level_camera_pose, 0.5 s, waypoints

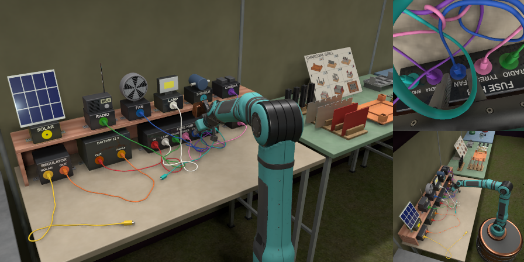R 5 753 1507, -38 70 60, -84 0 -53, 28. Base. Camera 819, 0 45 89, 100 1 0
R501688627462570560416500447028 B500500500

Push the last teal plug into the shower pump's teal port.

R511658587450576541436500423034
